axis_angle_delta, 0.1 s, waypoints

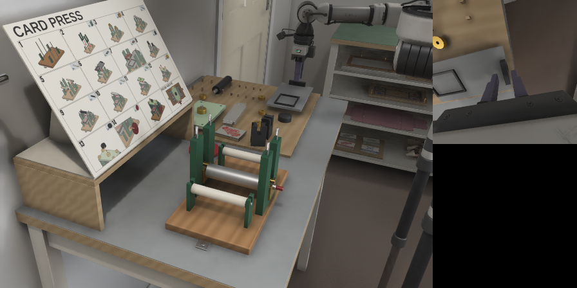R 576 -313 70, 0 0 -100, -1 -100 0, 28. Base. Camera 357 1095 550, 30 -82 -48, -93 -37 4

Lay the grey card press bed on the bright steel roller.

position: 0.1 0.0 -2.1; rotation: -0.94 -0.21 -0.26 0.1
base: 0.0 0.0 0.0
